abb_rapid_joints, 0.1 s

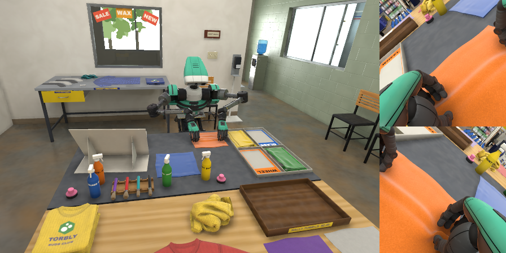R joints 88 41 -70 103 49 -72 53, 620 -84 16, 4 7 -100, 99 16 5, 19, tips 16 34 122, 21 65 124, 4 70 124, -13 65 122, -28 67 109. L joints 116 44 -105 102 64 -55 62, 624 101 16, 2 -8 -100, -99 15 -4, 27, tips 16 -30 123, 21 -70 124, 4 -73 125, -13 -69 122, -28 -70 110. Torso joints 134. Base. Camera 2095 -459 806, -89 19 -41, 20 98 4
T_ROB_R: MoveAbsJ [87.5,40.7,-70.1,102.8,49.4,-72.0,52.8], vmax, fine, tool0;
T_ROB_R: g_MoveTo 18.7;
T_ROB_R: Set_thumb [16.2,33.9,122.4];
T_ROB_R: Set_index [21.0,65.2,124.4];
T_ROB_R: Set_middle [4.1,69.9,124.4];
T_ROB_R: Set_ring [-12.8,64.9,121.9];
T_ROB_R: Set_little [-27.6,66.5,109.2];
T_ROB_L: MoveAbsJ [116.5,43.8,-104.7,102.1,64.3,-54.7,61.9], vmax, fine, tool0;
T_ROB_L: g_MoveTo 26.9;
T_ROB_L: Set_thumb [15.8,-29.8,122.9];
T_ROB_L: Set_index [20.6,-70.1,124.4];
T_ROB_L: Set_middle [3.9,-73.4,124.8];
T_ROB_L: Set_ring [-12.5,-68.6,121.7];
T_ROB_L: Set_little [-27.7,-70.4,109.5];
Set_torso [134.0];
Set_base [0.0,0.0,0.0];

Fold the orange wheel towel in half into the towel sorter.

T_ROB_R: MoveAbsJ [87.3,40.6,-70.3,102.6,49.5,-72.0,52.7], vmax, fine, tool0;
T_ROB_R: g_MoveTo 33.5;
T_ROB_R: Set_thumb [15.2,21.9,124.4];
T_ROB_R: Set_index [21.0,72.2,125.4];
T_ROB_R: Set_middle [4.1,71.9,125.4];
T_ROB_R: Set_ring [-12.8,71.9,121.9];
T_ROB_R: Set_little [-27.6,73.5,109.2];
T_ROB_L: MoveAbsJ [116.2,43.8,-104.9,101.9,64.5,-54.7,61.8], vmax, fine, tool0;
T_ROB_L: g_MoveTo 34.3;
T_ROB_L: Set_thumb [14.8,-21.8,124.9];
T_ROB_L: Set_index [20.6,-72.0,125.4];
T_ROB_L: Set_middle [3.9,-72.4,125.8];
T_ROB_L: Set_ring [-12.5,-72.6,121.7];
T_ROB_L: Set_little [-27.7,-74.4,109.5];
Set_base [-0.1,-0.1,0.0];
